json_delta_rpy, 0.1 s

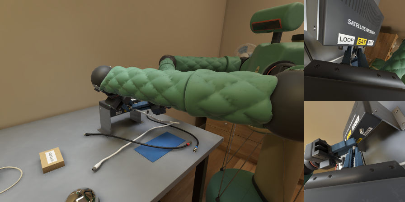R 728 323 127, 95 -9 -31, -31 -52 -80, 6. L 761 311 124, -23 -65 -72, -45 -59 67, 19. Camera 581 975 383, 11 -94 -32, -99 -12 2

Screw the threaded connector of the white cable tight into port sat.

{"right": {"position": {"x": -0.2, "y": 0.6, "z": -0.1}, "grip": 0.00}, "left": {"position": {"x": 0.2, "y": 0.2, "z": 0.2}, "rotation": {"roll": -8.0, "pitch": 6.1, "yaw": -0.4}}}
